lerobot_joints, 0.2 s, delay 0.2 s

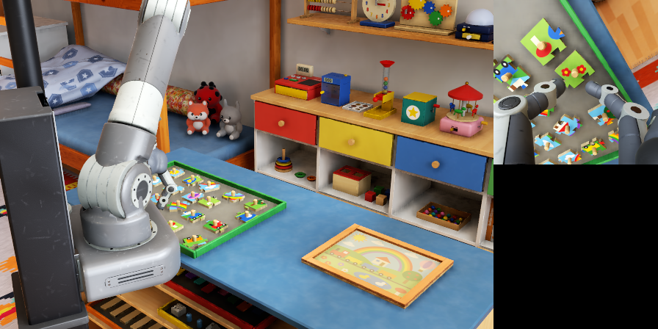R joints -41 36 33 116 -43 42 -79, 234 463 66, 0 0 -100, -96 28 0, 28, tips 0 -27 175, 30 125 157, 0 24 178, -30 125 157. Torso joints 740. Base. Camera -130 -1078 845, 37 84 -39, 91 -40 -2
{"j1.pos": -41.3, "j2.pos": 36.0, "j3.pos": 32.9, "j4.pos": 115.8, "j5.pos": -42.9, "j6.pos": 42.4, "j7.pos": -79.3, "grip.pos": 18, "thumb_x.pos": 0.0, "thumb_y.pos": -26.9, "thumb_z.pos": 175.5, "index_x.pos": 30.3, "index_y.pos": 124.8, "index_z.pos": 156.6, "middle_x.pos": 0.0, "middle_y.pos": 24.1, "middle_z.pos": 177.7, "ring_x.pos": -30.3, "ring_y.pos": 124.8, "ring_z.pos": 156.6, "t1.pos": 740.1, "forward.pos": 0.0, "left.pos": 0.0, "turn_left.pos": 0.0}

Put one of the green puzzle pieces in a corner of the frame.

{"j1.pos": -40.5, "j2.pos": 35.2, "j3.pos": 33.2, "j4.pos": 117.3, "j5.pos": -43.1, "j6.pos": 41.6, "j7.pos": -80.2, "grip.pos": 18, "thumb_x.pos": 0.0, "thumb_y.pos": -26.8, "thumb_z.pos": 175.5, "index_x.pos": 30.3, "index_y.pos": 124.2, "index_z.pos": 156.7, "middle_x.pos": 0.0, "middle_y.pos": 24.7, "middle_z.pos": 177.6, "ring_x.pos": -30.3, "ring_y.pos": 124.2, "ring_z.pos": 156.7, "t1.pos": 740.0, "forward.pos": 0.0, "left.pos": 0.0, "turn_left.pos": 0.0}
